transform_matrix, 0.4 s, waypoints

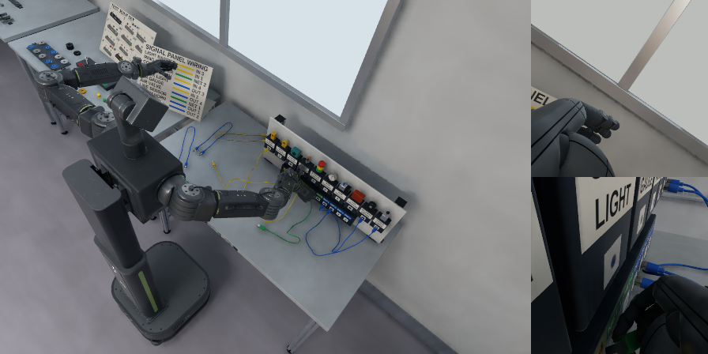R 670 -367 57, 56 6 -83, 0 -100 -7, 0, tips 1 29 89, 17 40 89, 6 38 52, -8 36 47, -18 35 43. L 506 402 386, 55 -79 -26, -82 -57 0, 81, tips 13 10 103, 18 -89 104, 3 -90 105, -11 -90 102, -24 -88 86. Base. Camera -277 -697 1390, 51 32 -79, 66 -74 13
right matrix: 0.830 0.003 0.558 0.670 -0.038 -0.997 0.063 -0.367 0.557 -0.074 -0.827 0.057; gripper: 0.000; thumb: 0.001 0.029 0.089; index: 0.017 0.040 0.089; middle: 0.006 0.038 0.052; ring: -0.008 0.036 0.047; little: -0.018 0.035 0.043
left matrix: 0.149 -0.820 0.552 0.506 -0.212 -0.572 -0.793 0.402 0.966 0.001 -0.259 0.386; gripper: 0.081; thumb: 0.013 0.010 0.103; index: 0.018 -0.089 0.104; middle: 0.003 -0.090 0.105; ring: -0.011 -0.090 0.102; little: -0.024 -0.088 0.086
base: 0.000 0.000 0.000

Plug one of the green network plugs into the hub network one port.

right matrix: 0.830 0.001 0.557 0.671 -0.039 -0.997 0.060 -0.366 0.556 -0.071 -0.828 0.056; thumb: 0.018 0.048 0.077; index: 0.020 0.026 0.079; little: -0.018 0.034 0.044
left matrix: 0.151 -0.820 0.552 0.507 -0.213 -0.572 -0.792 0.402 0.965 0.002 -0.261 0.386
